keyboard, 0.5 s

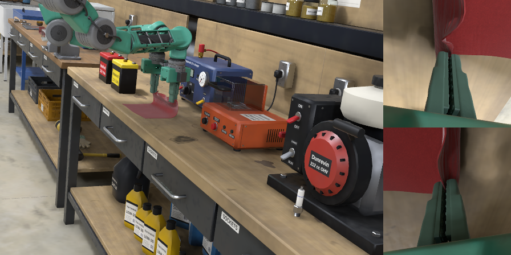R -21 439 2007, 0 100 0, 72 0 69, 3. L -104 440 2145, 0 100 0, -95 0 -32, 2. Base. Camera 486, 3 25 97, 99 -12 0

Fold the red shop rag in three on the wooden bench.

R> a17 f14 s18 q21 z2 L> a17 f15 s15 e23 x2
